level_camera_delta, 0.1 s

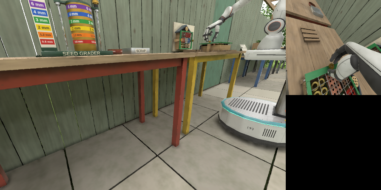R 729 -117 1408, -5 100 -1, -98 -5 19, 33, tips 21 39 177, 33 93 178, 9 94 178, -14 57 94, -31 55 84. Base. Camera 807, -1 33 94, 100 2 0

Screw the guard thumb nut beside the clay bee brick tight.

R500501500499474501500t499499500r500500500l501500500 B500500500
